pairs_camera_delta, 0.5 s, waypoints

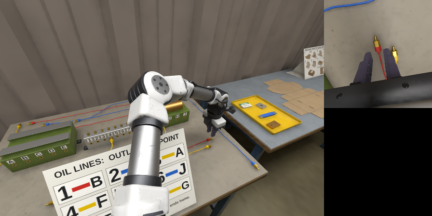R 254 125 761, 9 77 64, 38 57 -73, 23. Base. Camera 631, 0 -79 -61

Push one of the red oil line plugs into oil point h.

position x=+1 y=+42 z=+35 rotation rx=+0.7 ry=+0.7 rz=-0.9 | base forward=+0 left=+0 turn_left=+0.0
